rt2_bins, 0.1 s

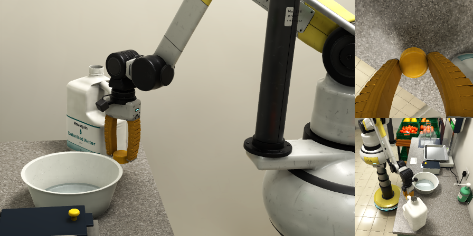R 487 405 55, -1 0 -100, 62 78 0, 44. Camera -914 561 671, 92 -20 -33, -20 -98 5

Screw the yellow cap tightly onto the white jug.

0 128 128 148 128 126 131 176
